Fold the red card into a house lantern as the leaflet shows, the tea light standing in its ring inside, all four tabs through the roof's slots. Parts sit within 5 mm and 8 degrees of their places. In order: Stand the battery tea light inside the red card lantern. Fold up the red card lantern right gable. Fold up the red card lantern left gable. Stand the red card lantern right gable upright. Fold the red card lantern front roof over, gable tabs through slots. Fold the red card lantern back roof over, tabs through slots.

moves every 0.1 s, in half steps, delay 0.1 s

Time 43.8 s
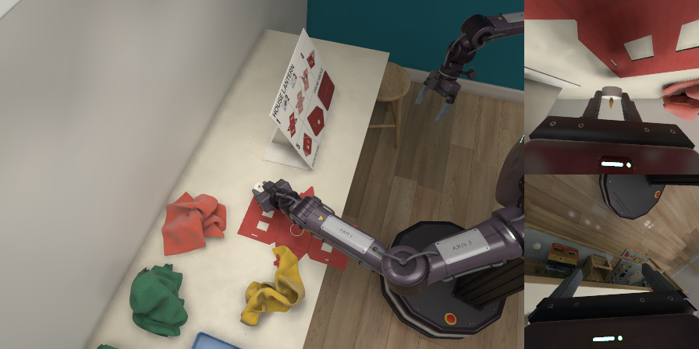C559 R628760462475590464532473409110e718689494 L480773399451562561422500438036e567705307

R489504481511476498500e445482514
R490502489514478497500e447478511
R493500496515480495500e448474509
R498500503516480494500e449468505
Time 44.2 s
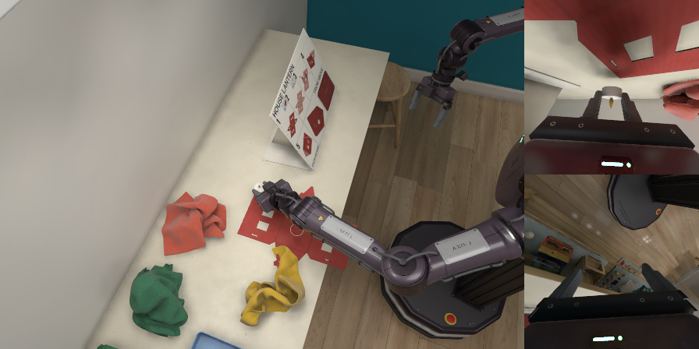C559 R625760458483594469547480414110e707684497 L480773399451562562422500438036e567705307

R501500510516482494500e456466502
R501498513518484495500e463466502
R503496517518486495500e467466500
R505496522516488494500e466466497
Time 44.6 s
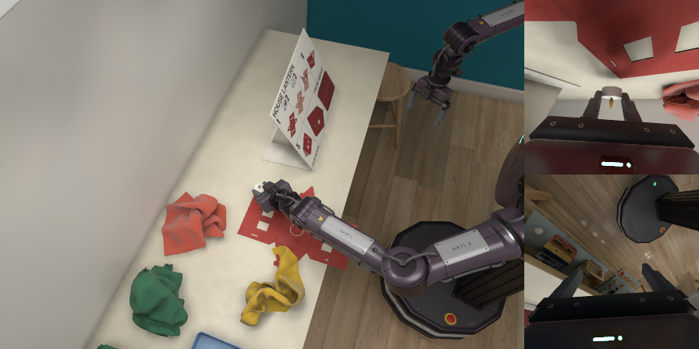C559 R624760461491598480557488419110e699676497 L480773399451562562422500438036e567705307

R505496525516490494500e473466497
R505494525515492495500e473472494
R506492523515492495500e477472495
R507492522512494496500e478474493
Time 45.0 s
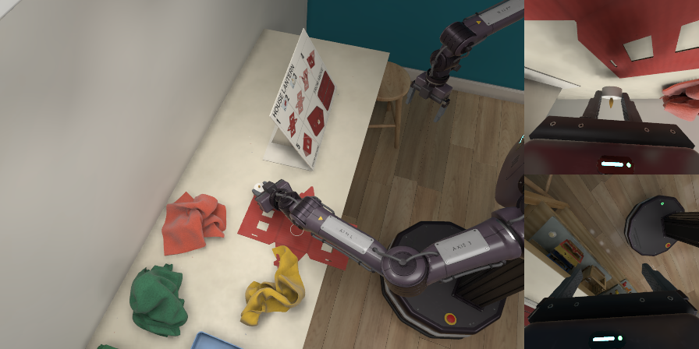C559 R625759466497600491563495422110e695670496 L480773399451562562422500438036e567705307

R506492520511496498500e487478494
R505494518509496497500e486482496
R504494512507496497500e486486496
R502496508e491490496
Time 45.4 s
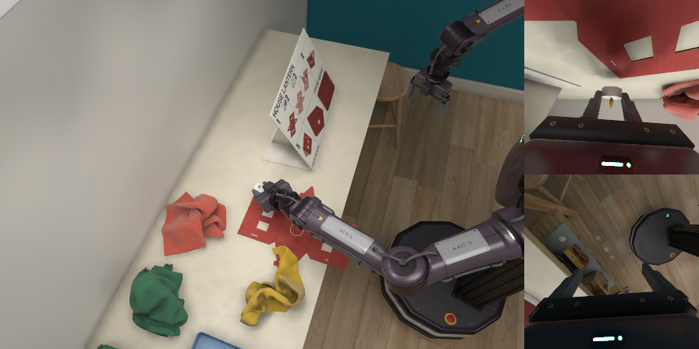C559 R626758471500600498566499425110e693666495 L480773399451562562422500438036e567705307

R502498504503500499500
hold
hold
hold
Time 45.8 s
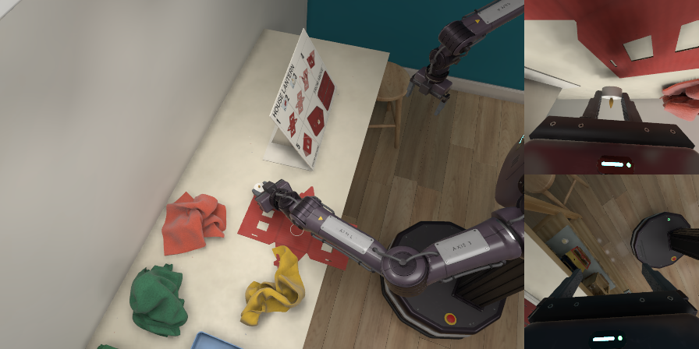C559 R626758472500600500566500425110e692665495 L480773399451562562422500438036e567705307

L503498502
L506498506 B501501501
L508498510500502500500 B501502503
L511498512 B502503504
L513498516500502500500 B503504505
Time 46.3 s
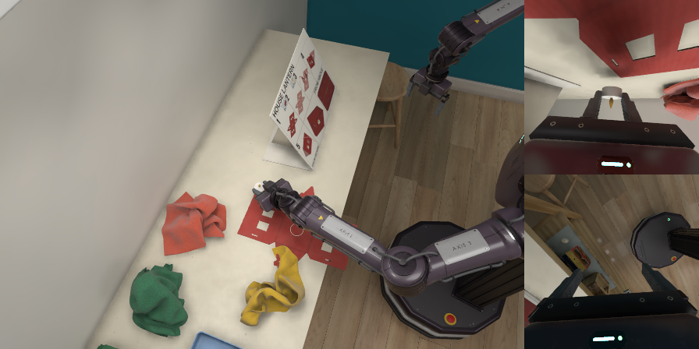C559 R625758471500600500566500425110e690665494 L480773399451562562422500438036e566705307

L515498522500502500500 B503505507
L516498527500504500500 B503505508
R503498499 L521498530 B504506509
L525498535500504500500 B505507510
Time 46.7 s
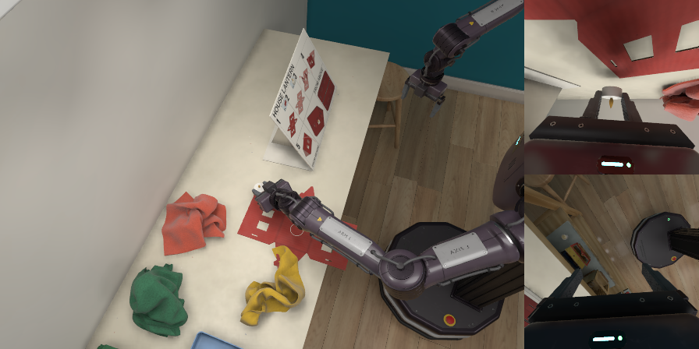C559 R621758469500600500568500427110e685665493 L480773399451562562422500438036e565706305

L525500538500504500500 B506508511
L524498540500506500500 B506508512
L529498543500506500500 B506509513
L531498547500506500500 B507510514
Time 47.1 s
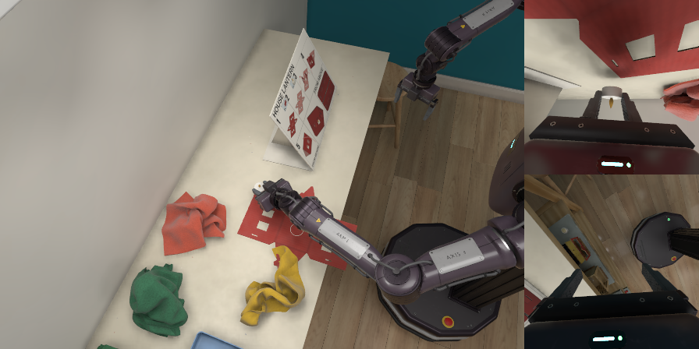C559 R613758465500600500570500429110e676665492 L480773400451562562422500438036e563707302

L535498552500506500500 B507510515
L534498554500506500500 B508511516
L536498555502506501500e492500531 B508511516
L537498557502508501500e494500532 B508512517
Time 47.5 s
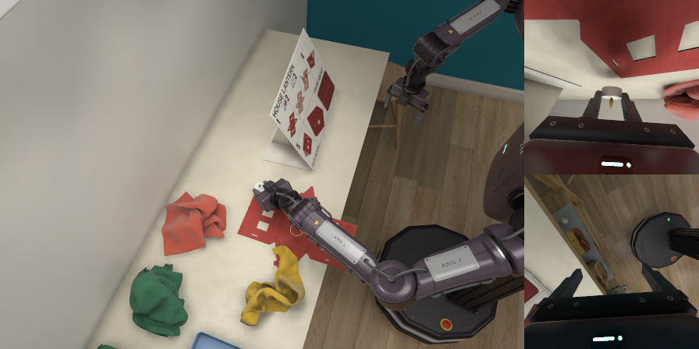C559 R603758459500600500574500432110e665665489 L480773400451562561422500438036e559708299

L539498561500508500500 B508512518
L539498561500506500500 B509513518
L540498562500508500500 B509513519
L541498565500508500500 B509513519
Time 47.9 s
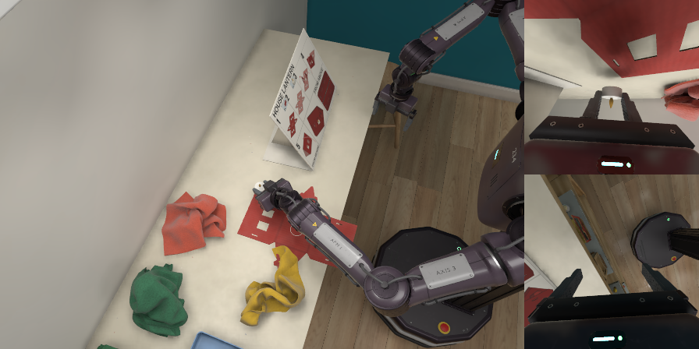C559 R592758452500600500577500437110e651665485 L480773400451562562422500438036e556710296

L543498566500508500500 B509514520
L544498567500508500500e494506542 B510514520
L543498566500508500500e494502542 B510514520
L543498566500508500500e495506544 B510514519
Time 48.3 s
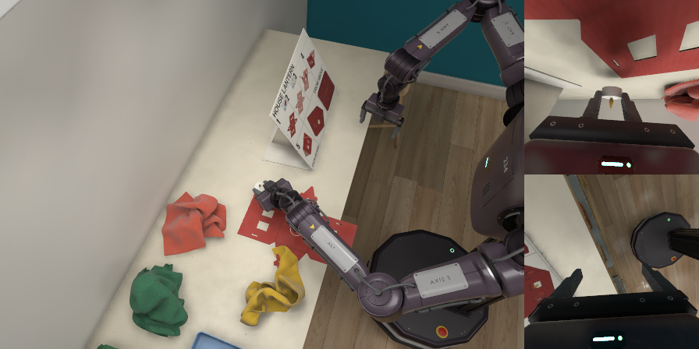C559 R580758444500600500581500441110e637665480 L480773400451562562421500438036e552711293

L543498566500508500500e496504543 B509514520
L543496566502508501500 B509514520
L541496565502508501500 B509514520
L544498565500508500500 B510513519
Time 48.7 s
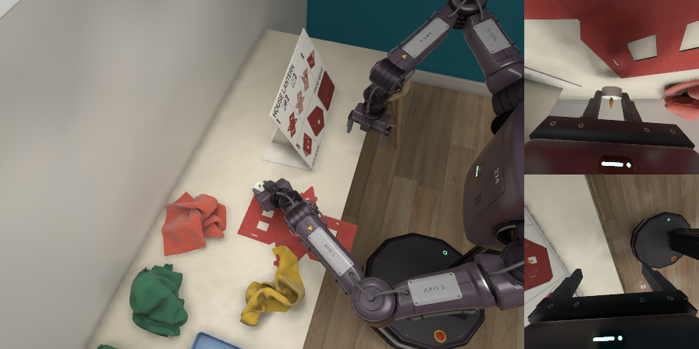C559 R569758434500600500584500446110e624665474 L480773400451562562421500438036e549712291

L540498562500508500500 B509513519
L539498564500508500500 B509513519
L542498561500508500500e498500547 B509513518
L539498557500506500500e499500545 B509512517
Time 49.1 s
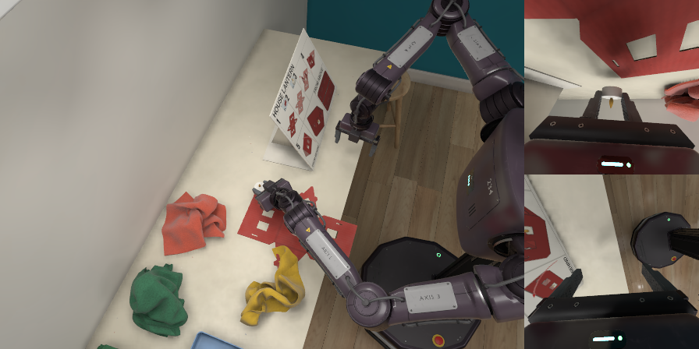C559 R558758425500600500587500452110e611665468 L480773400452562562421500438036e547713290

L536498555500506500500e500500543 B508512517
L536498555500506500500 B507511517
L532496550502506501500 B507511516
L533496548500506500500 B507510514
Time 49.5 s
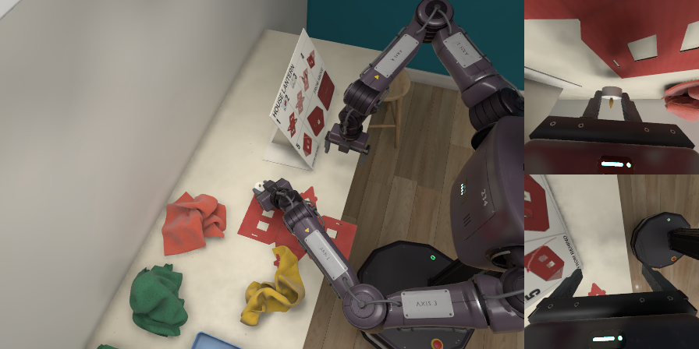C559 R549758416500600500590500456110e600665462 L480773400451562562422500438036e546714289

L531496544500506500500 B507510513
L528498542500506500500 B506509513
L525498538 B506508512
L526498534500504500500 B505507511
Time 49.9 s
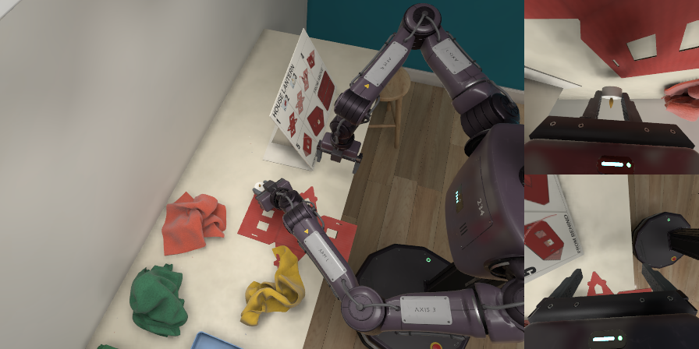C559 R543758408500600500592500460110e592665457 L480773400452562562421500438036e545715288

L522498531500504500500 B505507510
L519498526500504500500e502494523 B504506508
L516496523e500494522 B504505507
L514498519502502501500e501498520 B503504506
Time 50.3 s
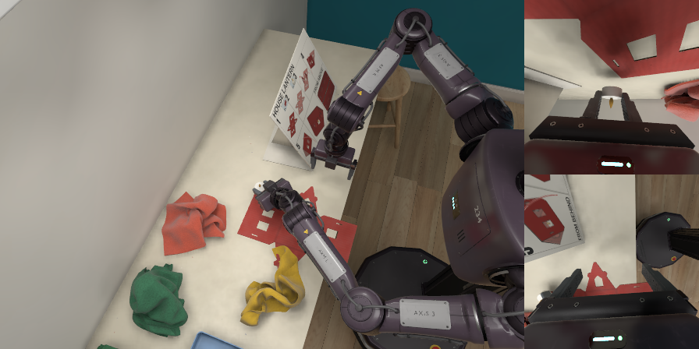C559 R538758403500600500593500462110e586665453 L480773400452562562421500438036e544714288

L512498515e503500517 B502503505
L509498508500502500500 B502502504
L508496505 B501502503
L505496503
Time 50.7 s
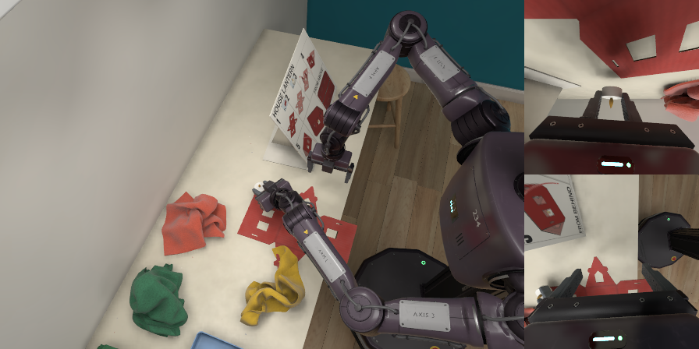C559 R536758401500600500593500464110e584665451 L480773400451562562422500438036e544714288

hold
hold
hold
hold
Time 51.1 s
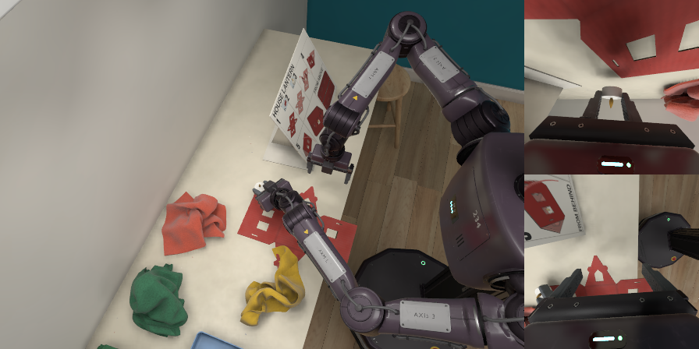C559 R536758400500600500593500464110e584665451 L480773400451562562422500438036e544714288

hold
hold
Le495484508
Le486464510
L503496499e484454513
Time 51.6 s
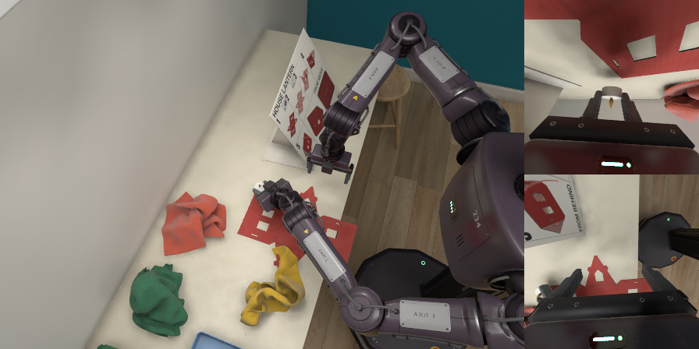C559 R536758400500600500593500464110e584664451 L480773400451562562422500438036e543710288

Le486452517
Le490448519
Le493450522
L504498498e496452524
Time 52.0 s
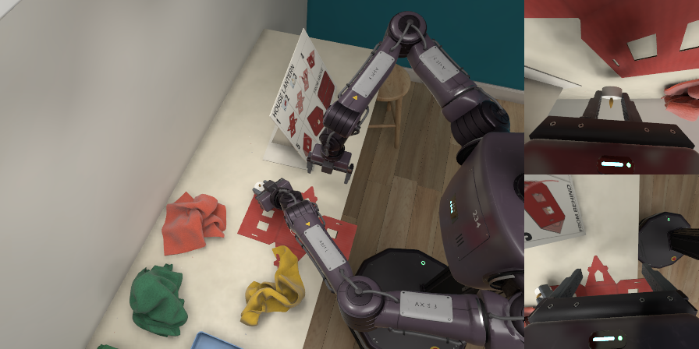C559 R536758400500600500593500464110e584664451 L480773400451562562422500438036e540699292

Le499456528
Le501456534
Le505458537
L502498497e508462536
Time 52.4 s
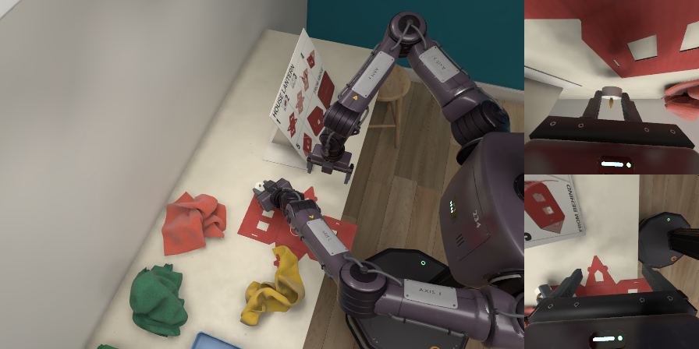C559 R536758400500600500593500464110e584664451 L480773400451562562422500438036e540688298

Le510466540
Re497500498 Le513470539
hold
hold
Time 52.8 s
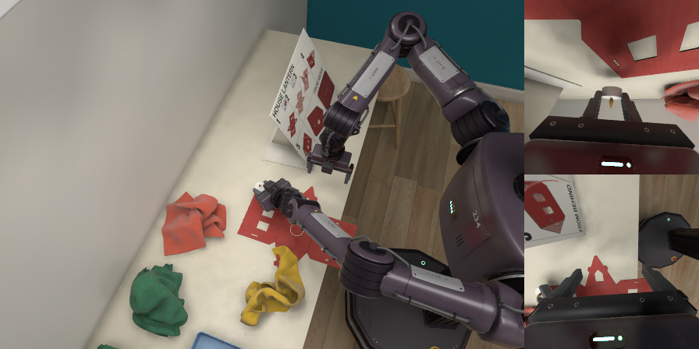C559 R536758400500600500593500464110e584664451 L480773400451562562422500438036e542681304

hold
L503498495
L514498485500502500500
L528498473e489496469
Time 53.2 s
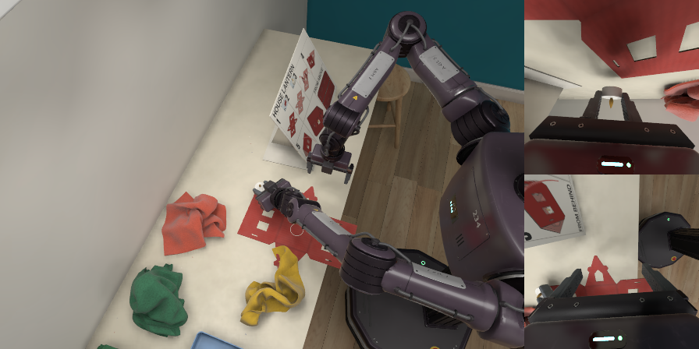C559 R536758400500600500593500464110e584664451 L481773399451562562422500438036e542681303

L542500454500504500500e482498436
L555504438500506500500e480508410
R499498494 L562504431e483520403
R495500492 L565504430501506498500e489526400
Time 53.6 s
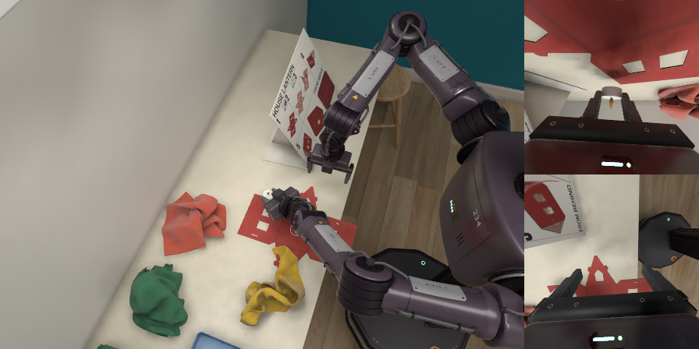C559 R536758400500600500593500464110e583664451 L491774388453562563420500440036e537681285

R484500487 L564502432500506500500e500532397
R474502481 L563504433500506500500e508538400
R467502474 L557508439502506501500
R464502471 L549512444e512516441
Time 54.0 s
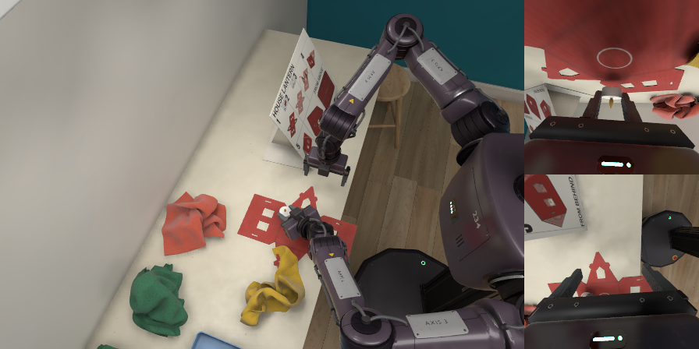C559 R532758397500600500593500464110e578663447 L504774374456562565417500444036e538687264

R467504474 L536516456500502500500e514528449
R469500478499498502500 L520518470
R479500484 L511518483
R491500492 L507514493
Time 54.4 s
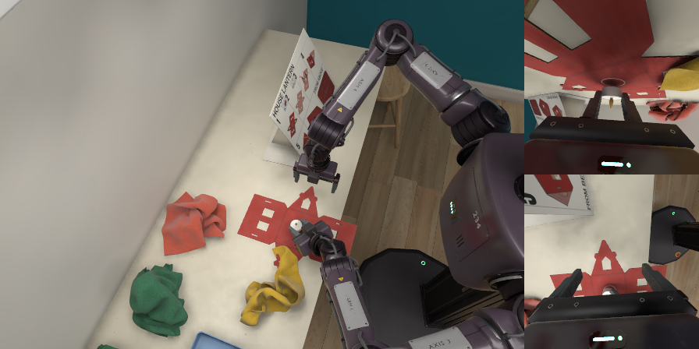C559 R524759392500600500594500465110e572664442 L510778365457562566416500445036e540691256

hold
L501502498
hold
hold
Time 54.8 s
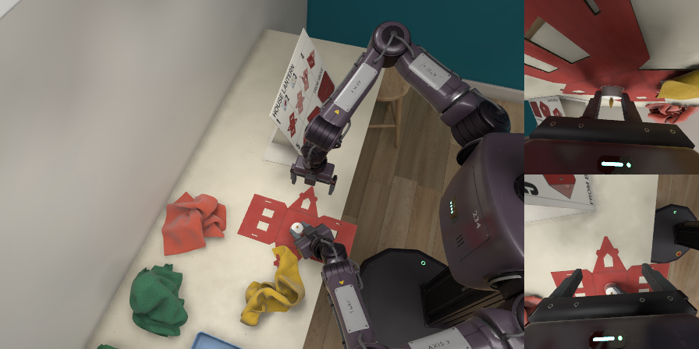C559 R523759391500600500594500465110e572664441 L510780365457562566416500445036e540692256

hold
hold
L501500498
R501500498 L499500497
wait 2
R501498498
hold
R501498498500500500470 L501502498500500500540
L501502498500500500540
L501502498500500500540
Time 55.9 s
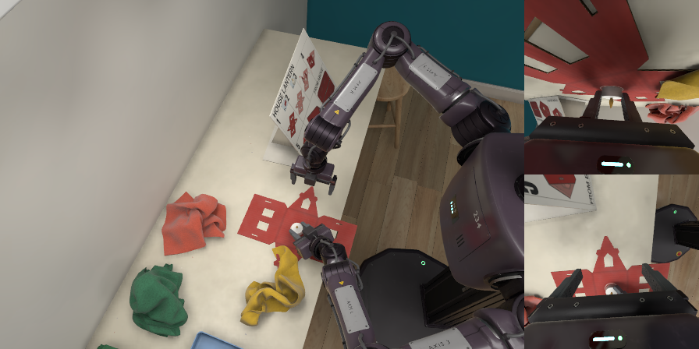C559 R523759391500600500594500465103e571664441 L510780365457562566416500445036e541692256

L501502498500500500540
L501502498500500500540
L501498498500500500540
L503496499500500500528
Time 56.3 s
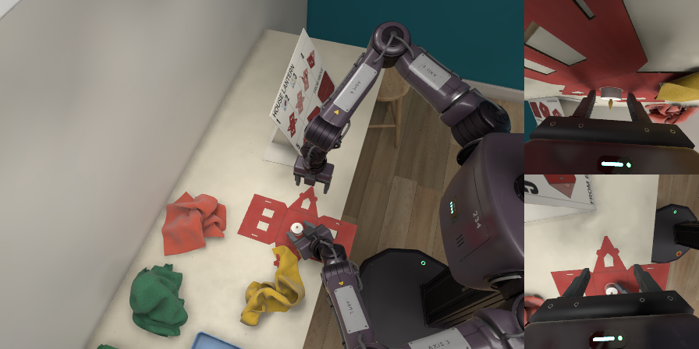C559 R523760391500600500594500465080e571664441 L510780364457562566416500445072e541692256

hold
hold
hold
hold
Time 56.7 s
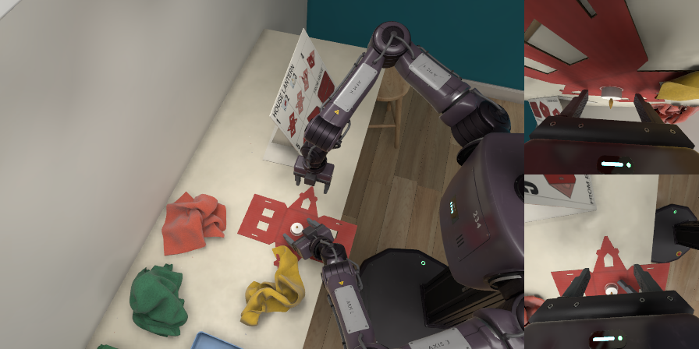C559 R523759391500600500594500465080e571664441 L510780364457562566416500445085e541692256

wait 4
R503500499
R503508499 L502498497498502499500
R502518501 L503496495493508500500
R499524502 L505490492482518498500
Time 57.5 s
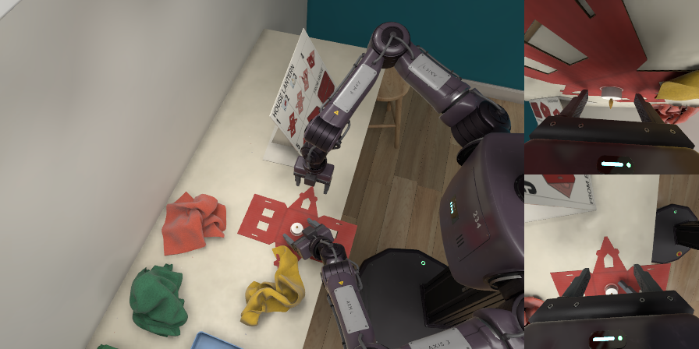C559 R523762392500600500594500465080e571665441 L510780364459563565415499447085e540691256

R498530503 L512486486469530496500
R499532504 L513482480458538494500e490422537
R499532504 L515480477452544493500
R499530504 L510482473449546493500
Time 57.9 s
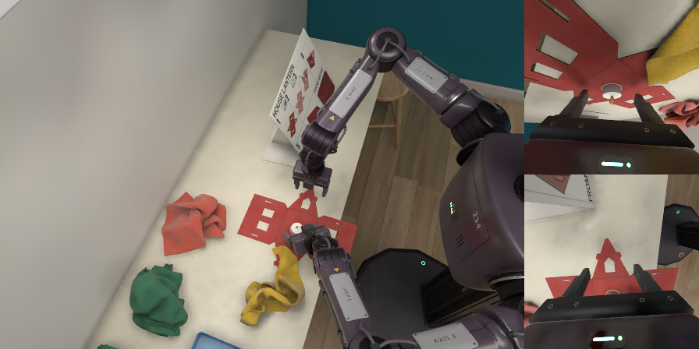C559 R522769392500600500594500465080e569668441 L512776360478582553404490474085e539676262

R499532504 L505490470451546494500
R499530504 L502496468451544494500
R499528504e489510491 L499498466451544494500
R499522502 L495502468456540495500e503486583
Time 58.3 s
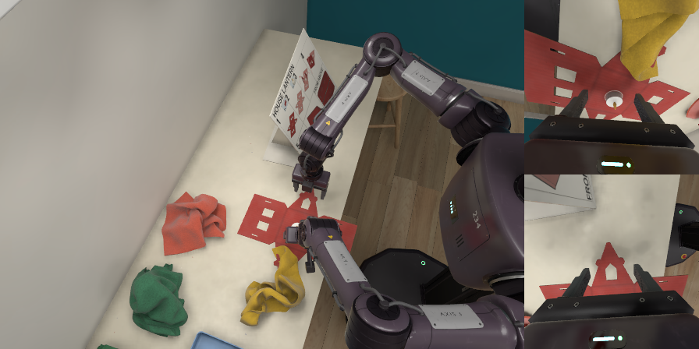C559 R521776394500600500594500465080e568671440 L512775353495597524401492512085e540665278

R502514501502500501500 L490506467462534496500e503504569
R501506498 L489510469473526497500e500516550
L485512471482518498500e497526529
L488510478488510500500e497526519
